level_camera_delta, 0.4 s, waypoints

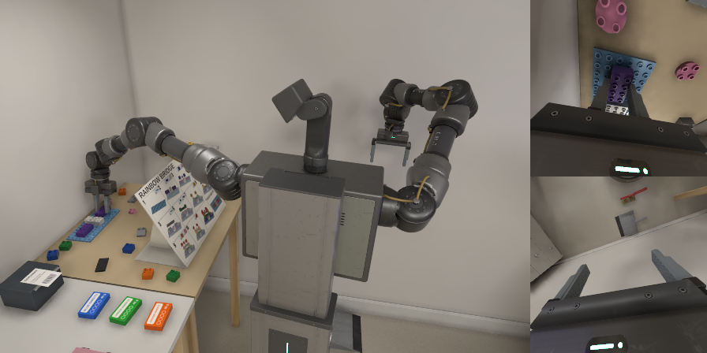R 488 585 1316, 0 100 0, -95 0 30, 110. L -649 803 1282, -3 98 -20, 99 0 -15, 30. Base. Camera 833, 1 45 89, 100 -1 0

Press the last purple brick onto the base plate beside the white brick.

R500500500 L499501502500500500470
